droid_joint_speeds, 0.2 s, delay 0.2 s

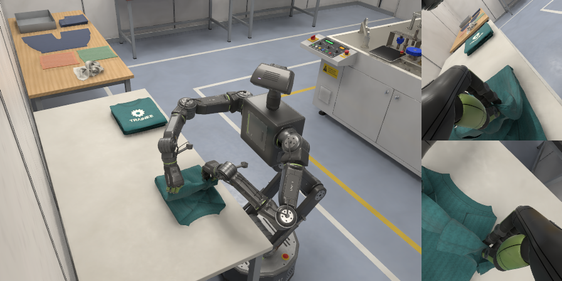R joints 96 7 -98 60 -69 70 140, 536 32 123, 0 -28 -96, -1 96 -28, 0, tips 15 36 125, 21 51 126, 2 50 126, -12 47 122, -28 49 109. L joints 45 41 -44 123 89 -69 -26, 353 36 124, 1 -27 -96, -1 96 -27, 0, tips 13 -38 124, 22 -52 126, 3 -53 126, -13 -47 122, -27 -49 109. Torso joints 369. Base. Camera 984 1186 1274, -39 -72 -58, -89 46 2

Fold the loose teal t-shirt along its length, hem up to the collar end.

[-0.17, -0.38, -0.05, -0.41, -0.21, 0.10, 0.01, 1.00, 0.000, 0.000, 0.000, 0.000, 0.000, 0.000, 0.000, 0.000, 0.000, 0.000, 0.000, 0.000, 0.000, 0.000, 0.000, -0.45, 0.18, 0.15, -0.14, 0.28, 0.25, -0.64, 1.00, 0.000, 0.000, 0.000, 0.000, 0.000, 0.000, 0.000, 0.000, 0.000, 0.000, 0.000, 0.000, 0.000, 0.000, 0.000, -0.006, 0.000, 0.000, 0.00]
